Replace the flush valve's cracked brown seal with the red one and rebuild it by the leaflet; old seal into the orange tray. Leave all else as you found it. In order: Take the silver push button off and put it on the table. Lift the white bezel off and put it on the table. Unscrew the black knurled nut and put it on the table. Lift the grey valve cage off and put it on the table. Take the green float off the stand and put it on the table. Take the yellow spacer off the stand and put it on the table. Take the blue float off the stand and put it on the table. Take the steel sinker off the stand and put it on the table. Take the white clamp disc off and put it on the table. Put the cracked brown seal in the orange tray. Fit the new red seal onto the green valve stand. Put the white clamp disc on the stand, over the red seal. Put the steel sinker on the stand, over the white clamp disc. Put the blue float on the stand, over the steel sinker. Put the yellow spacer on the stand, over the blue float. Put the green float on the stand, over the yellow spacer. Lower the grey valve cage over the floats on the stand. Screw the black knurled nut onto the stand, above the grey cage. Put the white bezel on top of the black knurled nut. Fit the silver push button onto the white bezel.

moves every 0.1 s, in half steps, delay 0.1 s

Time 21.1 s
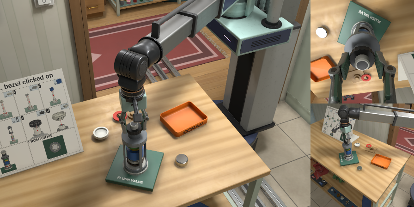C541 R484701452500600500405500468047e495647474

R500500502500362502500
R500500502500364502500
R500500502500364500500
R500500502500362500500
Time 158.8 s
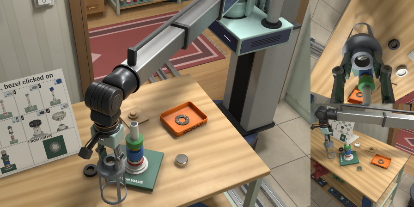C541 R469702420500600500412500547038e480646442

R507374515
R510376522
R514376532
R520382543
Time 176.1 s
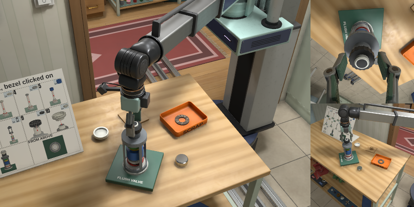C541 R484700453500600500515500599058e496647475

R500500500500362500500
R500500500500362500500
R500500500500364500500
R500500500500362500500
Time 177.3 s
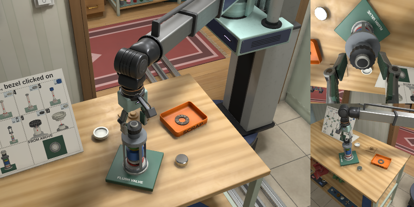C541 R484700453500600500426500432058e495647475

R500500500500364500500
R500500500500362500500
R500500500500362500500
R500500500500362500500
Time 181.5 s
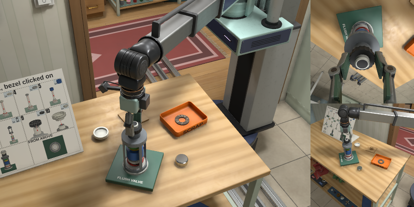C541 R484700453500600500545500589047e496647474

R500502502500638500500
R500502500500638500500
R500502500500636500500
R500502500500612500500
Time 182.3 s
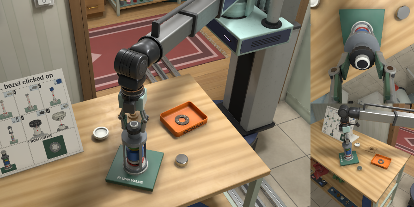C541 R484700453500600500597500478047e496647475

hold
R500500500500500500511
hold
hold
hold
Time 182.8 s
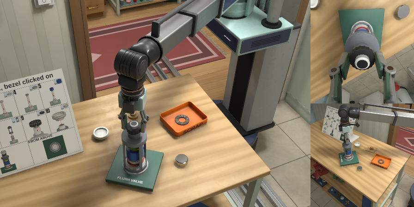C541 R484700453501600500597499477052e495647475

R500500500500492502500
R500500500500454500500
R500500500500412500500
R500500500500380500500
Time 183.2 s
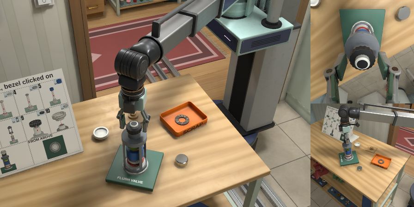C541 R484700453500600500599500485058e496647475

R500500500500368500500
R500500500500364500500
R500500500500362500500
R500500500500362500500
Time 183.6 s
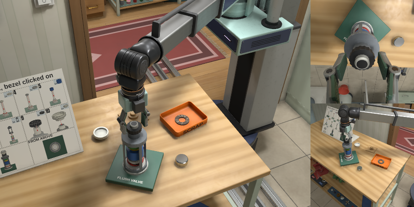C541 R484700453500600500583500556058e496647475

R500500500500362500500
R500500500500362500500
R500500500500362500500
R500500500500364500500
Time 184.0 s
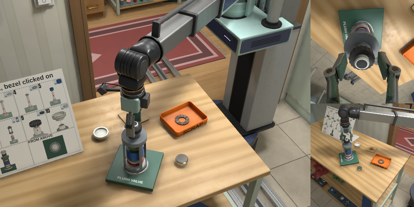C541 R484700453500600500515500599058e496647475

R500500500500364500500
R500500500500364500500
R500500500500362500500
R500500500500362500500
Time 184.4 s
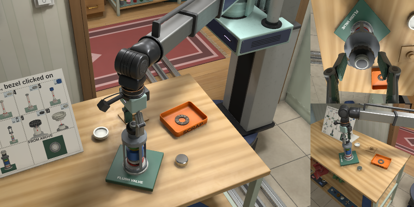C541 R484700453500600500438500579058e496647475

R500500500500362500500
R500500500500362500500
R500500500500362500500
R500500500500364500500
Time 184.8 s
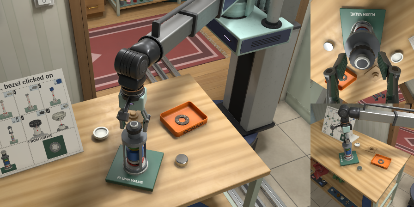C541 R484700453500600500400500508058e496647475

R500500500500364500500
R500500500500364500500
R500500500500362500500
R500500500500362500500
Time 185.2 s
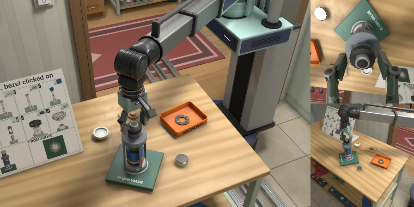C541 R484700453500600500420500441058e495647475

R500500500500362500500
R500500500500362500500
R500500500500362500500
R500500500500362500500
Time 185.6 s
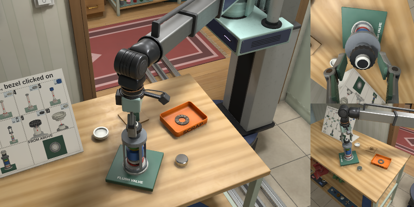C541 R484700453500600500500500400058e495647474

R500500500498370500500
R500500500498410500500
R500500500500452500500
hold
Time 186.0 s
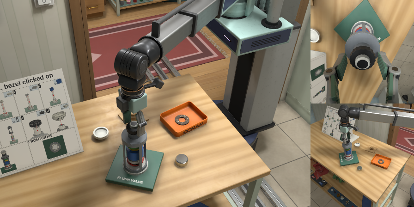C541 R484700453500600500568500426058e496647475

hold
hold
hold
R500500500500502500477
hold
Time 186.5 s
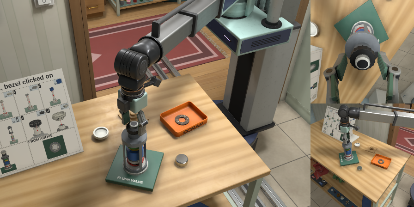C541 R484700453500600500573500432058e496647474

hold
hold
hold
hold
R500502500500524500500
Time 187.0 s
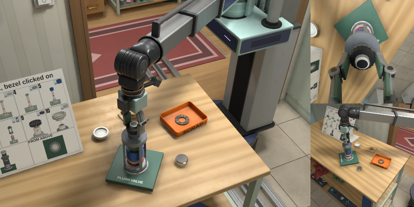C541 R484700453500600500572500431047e496647474

R500502500500568500500
R500502500500606500500
R500502500500628500500
R500502500500634500500
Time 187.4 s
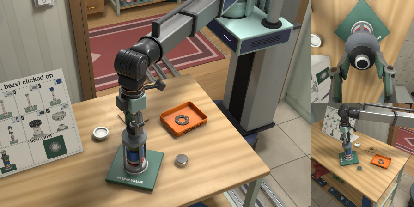C541 R484700453500600500547500412047e496647474

R500502502500638500500
R500502502500638500500
R500502502500638500500
R500502502500638500500
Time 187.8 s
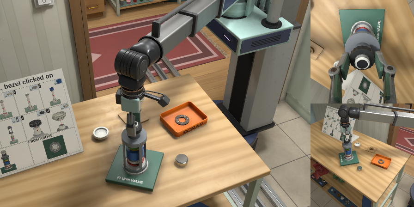C541 R484700453500600500478500402047e496647475

R500502502500638500500
R500502502500638500500
R500502502500638500500
R500502502500636500500
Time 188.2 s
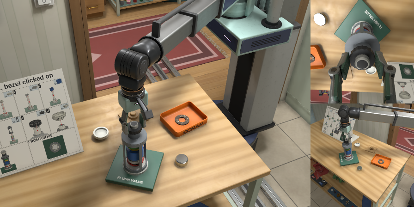C541 R484700453500600500409500459047e496647475

R500502502500636500500
R500502502500638500500
R500502502500638500500
R500502502500638500500
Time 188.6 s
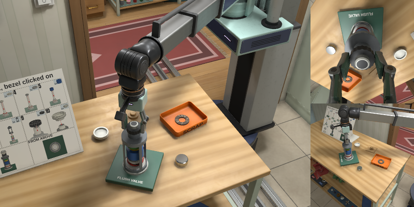C541 R484701453500600500408500538047e496647475

R500502502500638498500
R500502502500638498500
R500502502500638500500
R500502502500638500500
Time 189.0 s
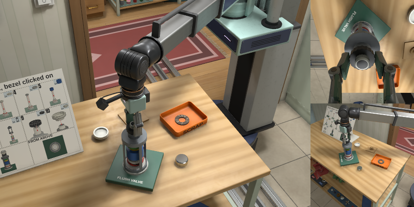C541 R484701453500600500466500594047e496647475

R500502502500638500500
R500502502500636500500
R500502502500636500500
R500502502500638500500
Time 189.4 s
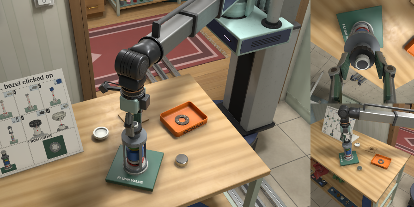C541 R484701453500600500546500589047e496647474

R500502502500638500500
R500502500500638500500
R500502500500638500500
R500502500500612500500
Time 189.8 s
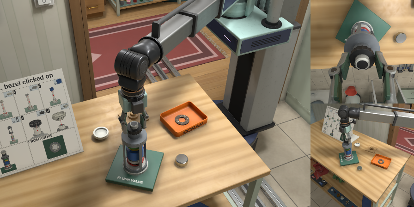C541 R484701453500600500596500527047e496647474

R500502500500570500500
hold
hold
hold
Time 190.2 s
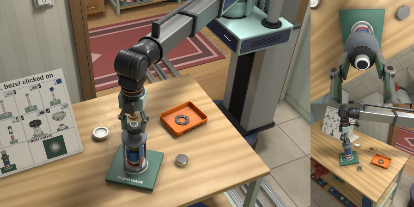C541 R484701453500600500598500478047e495647474

hold
R500502500500500500511
hold
hold
hold
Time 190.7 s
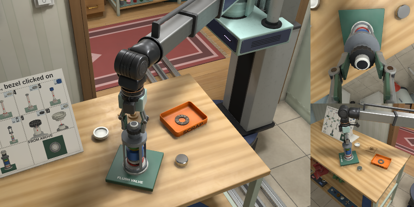C541 R484701453500600500597500477050e495647474

hold
hold
R500498500500492500500
R500498500500454500500
R500500500500410500500
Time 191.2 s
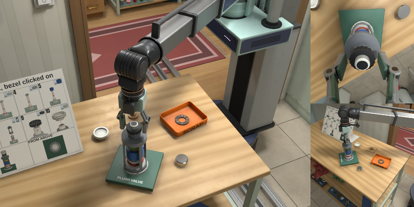C541 R484701453500600500597500478058e496647474

R500500500500380500500
R500500500500368500500
R500500500500364500500
R500500500500362500500
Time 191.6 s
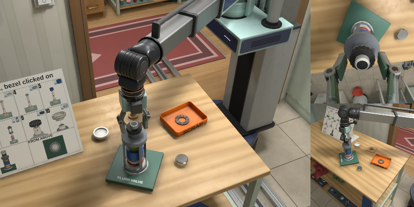C541 R484701453500600500593500538058e496647474

R500500500500362500500
R500500500500362500500
R500500500500362500500
R500500500500362500500
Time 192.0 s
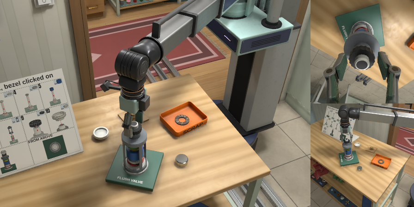C541 R484701453500600500535500594058e496647474

R500500500500364500500
R500500500500364500500
R500500500500364500500
R500500500500362500500
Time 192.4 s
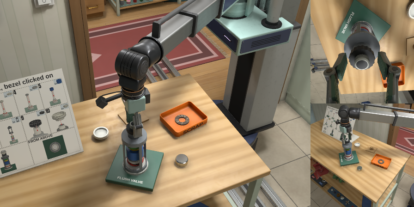C541 R484701453500600500456500590058e496647475

R500500500500362500500
R500500500500362500500
R500500500500362500500
R500500500500362500500
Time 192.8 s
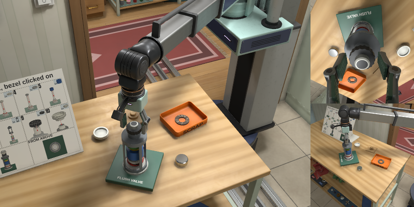C541 R484701453500600500404500528058e496647475

R500500500500362500500
R500500500500364500500
R500500500500364500500
R500500500500364502500
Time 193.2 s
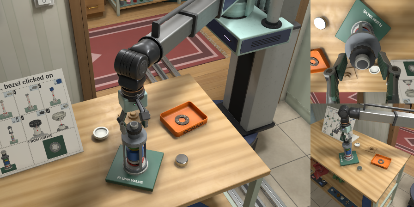C541 R484701453500600500414500449058e496647475

R500500500500362502500
R500500500500362500500
R500500500500362500500
R500500500500362500500
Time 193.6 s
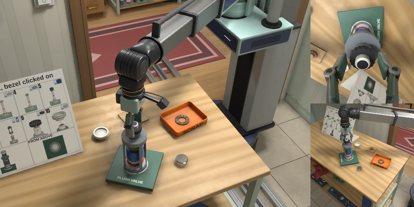C541 R484701453500600500479500402058e496647475

R500500500500362500500
R500500500500370500500
R500500500500410500500
R500500500500452500500
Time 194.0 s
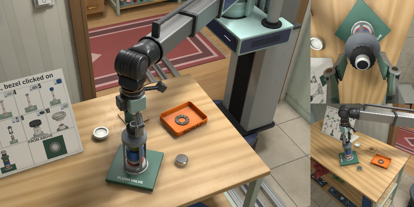C541 R484701453500600500549500413058e496647475

hold
hold
hold
hold
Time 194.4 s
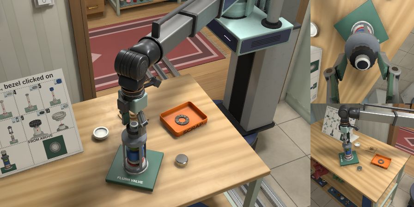C541 R484701453500600500573500431058e496647475

R500500500500500500477
hold
hold
hold
hold
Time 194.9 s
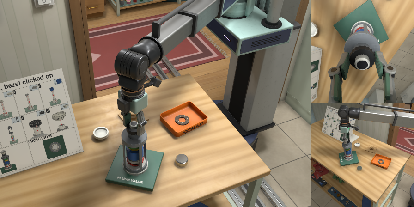C541 R484701453500600500573500432047e496647475

hold
R500500500500526500500
R500502500500570500500
R500502500500608500500
R500502500500628500500
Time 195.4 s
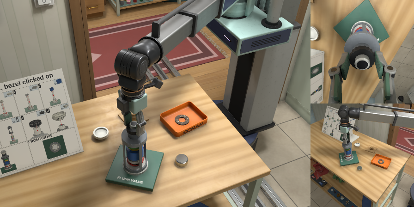C541 R484701453500600500567500426047e496647475

R500502500500634500500
R500502500500636500500
R500502502500638500500
R500502502500638500500
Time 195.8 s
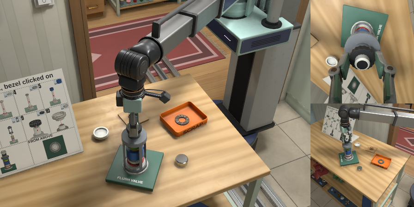C541 R484701453500600500489500401047e496647475

R500502502500638500500
R500502502500638500500
R500502502500638500500
R500502502500638500500
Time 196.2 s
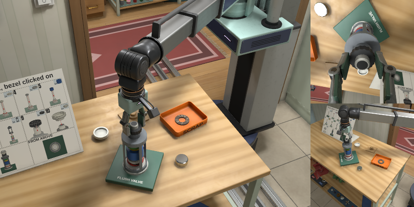C541 R484701453500600500426500433047e496647475

R500502502500638500500
R500502502500638500500
R500502502500638500500
R500502502500636500500
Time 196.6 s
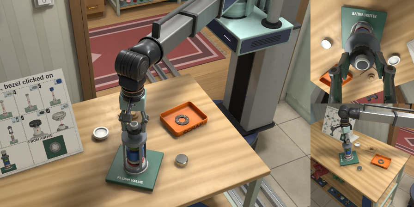C541 R484701453500600500402500519047e496647475

R500502502500636500500
R500502502500638500500
R500502502500638500500
R500502502500638498500
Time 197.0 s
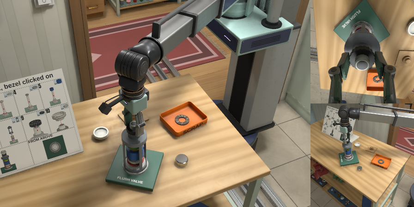C541 R484701453500600500447500585047e496648474

R500502502500638500500
R500502502500638500500
R500502502500638500500
R500502502500638500500
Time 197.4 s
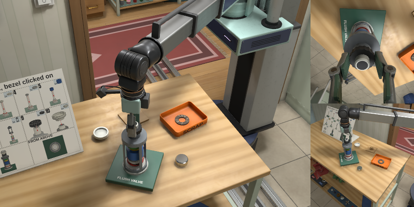C541 R484701453500600500526500596047e496648474

R500502502500638500500
R500502502500636500500
R500502500500636500500
R500502500500638500500
